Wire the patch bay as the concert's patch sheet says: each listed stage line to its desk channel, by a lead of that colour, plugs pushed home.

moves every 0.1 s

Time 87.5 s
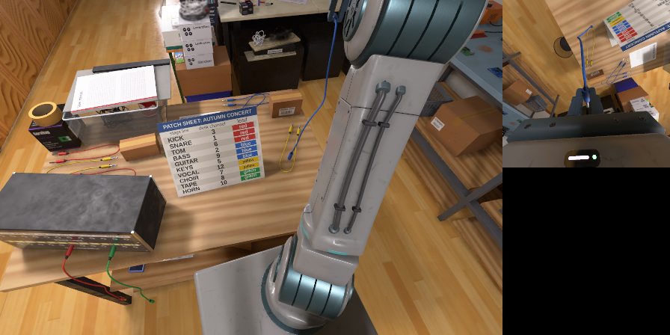C554 R550569415503597524401500514013e534525315 E483554

R499477500503499500500
R498471497503499499500
R496468495503499499500
R492469491503499500500
R487471487503499500500
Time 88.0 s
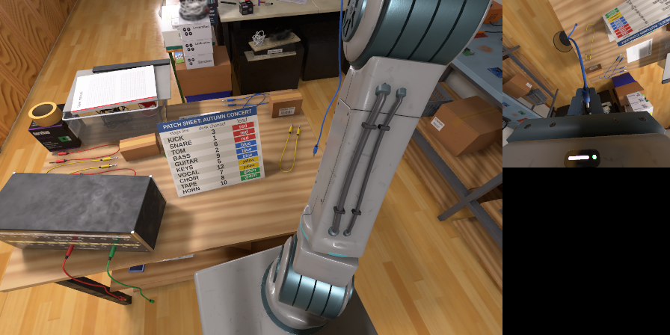C554 R548555413504596529401500512013e533524312 E483554

R483470486503499500500
R478469488503499500500
R473468491503499500500
R468468492503499499500
R463469490503499499500
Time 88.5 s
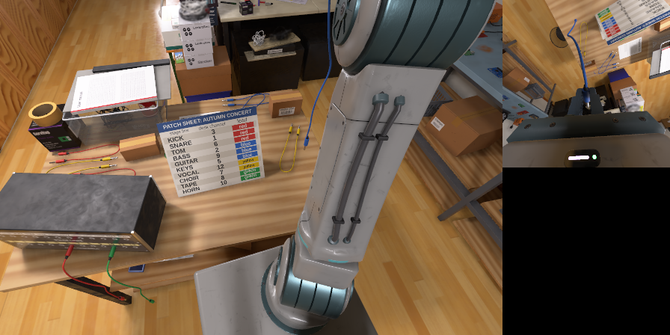C554 R535538408504594535401500510013e528522308 E483554

R458471486503499500500
R453475481503499500500
R450481479502499500500
R445488478
R442494479
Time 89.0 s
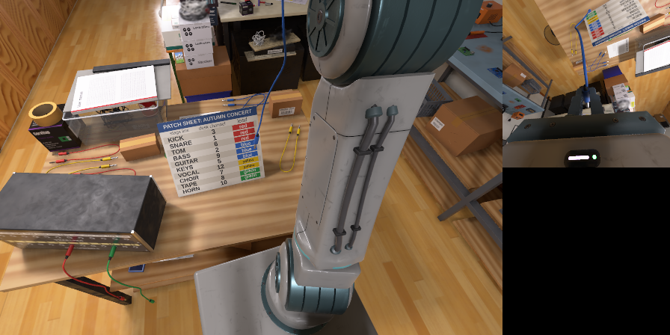C554 R510526398504592539400500509013e521520302 E483554

R440498480500499501500
R438500480
R439500477
R440500474
R442500469
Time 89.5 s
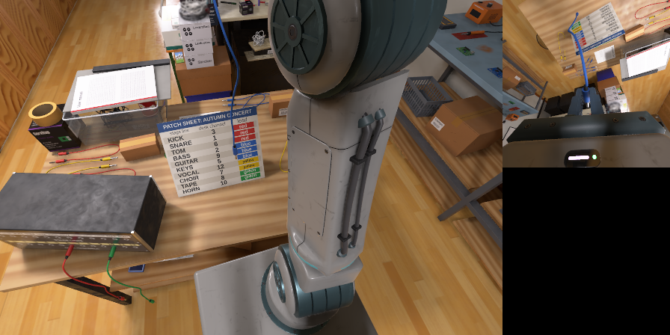C554 R478526387503592539400500508013e514519299 E483554

R445500465500499500500
R448500461
R450500458
R453500454
R456500452
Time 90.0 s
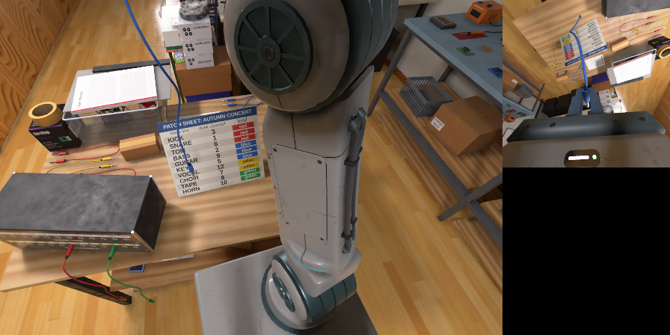C554 R450526366504592540400501508013e506520296 E483554

R460502449
R462505449499499501500
R466507452
R471507456e491501496
R476506462e491502498
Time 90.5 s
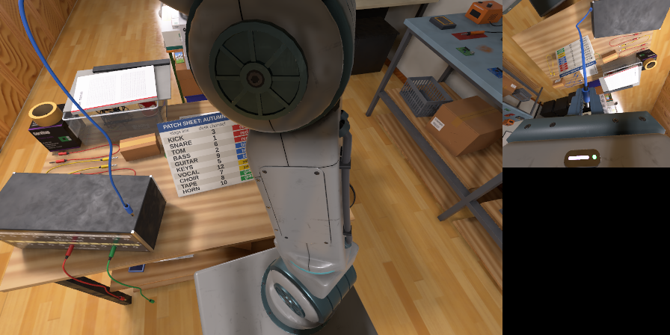C554 R432528343503592540400500507013e500520292 E483554

R480504468
R483502469
R485502470
R488505473500499500500
R490507478
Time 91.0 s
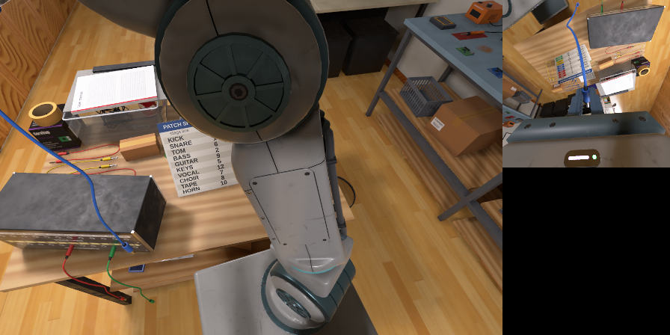C554 R422531324503592540400500506013e496521290 E483554

R493506485
R495505491
R498503496
hold
hold
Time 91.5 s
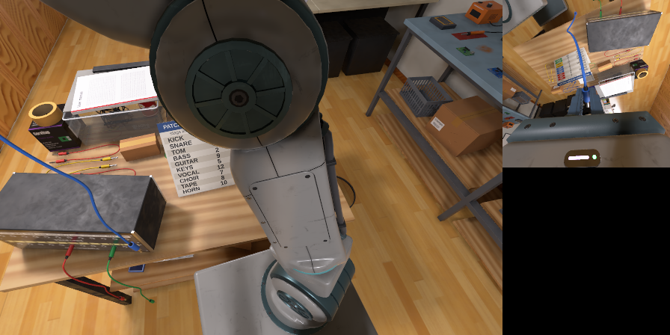C554 R419533320503592540400500506013e495521289 E483554

hold
hold
R500500500
hold
hold
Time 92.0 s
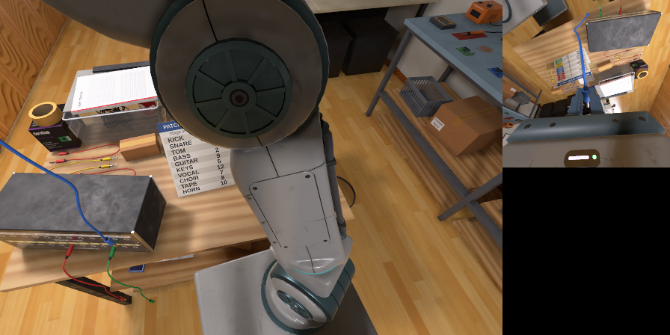C554 R419533320503592540400500506013e495521289 E483554

R499502498
R497505496
R494511492
R491518490
R490525490
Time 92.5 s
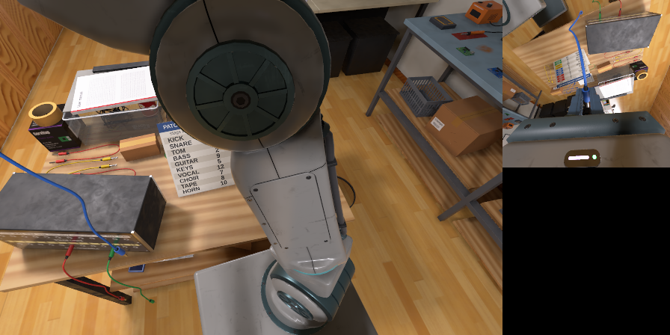C554 R417537317503592540400500506013e495521288 E483554

R490529492
R492532492
R493535491
R493540488
R492545486
